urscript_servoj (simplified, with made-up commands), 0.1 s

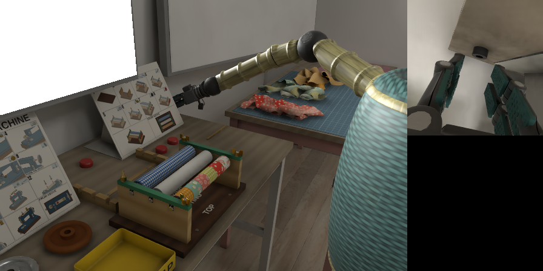R joints 107 36 31 62 51 -11 74, 1102 -428 796, 82 28 -49, -32 95 1, 42. Torso joints 501. Base. Camera 19 851 1394, 52 -75 -41, -81 -59 4
servoj([1.8708, 0.6257, 0.5377, 1.0812, 0.8917, -0.1975, 1.2865])
rq_move(159)
set_torso([0.501])
set_base([0.000, 0.000, 0.0000])

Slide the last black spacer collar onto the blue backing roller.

servoj([1.8635, 0.6193, 0.5438, 1.0739, 0.8797, -0.1850, 1.3005])
set_base([0.000, 0.000, 0.0001])
